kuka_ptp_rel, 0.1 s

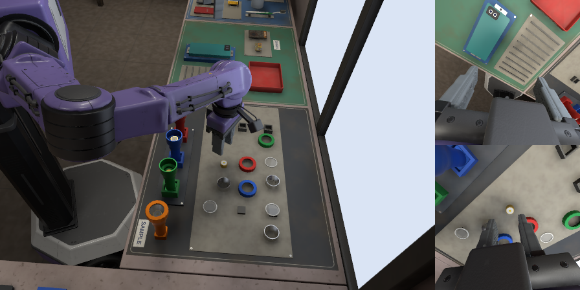R joints 134 70 34 110 73 87 59, 454 -368 91, -1 0 -100, 80 60 -1, 36. L joints 137 -3 25 70 8 -83 50, 581 82 230, 0 0 -100, 0 -100 0, 94. Torso joints 682. Base. Camera 224 -873 722, 26 60 -75, 94 -35 4

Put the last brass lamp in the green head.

R: PTP_REL {A1 -1.39, A2 -0.46, A3 0.06, A4 -0.45, A5 0.21, A6 -1.52, A7 0.64}
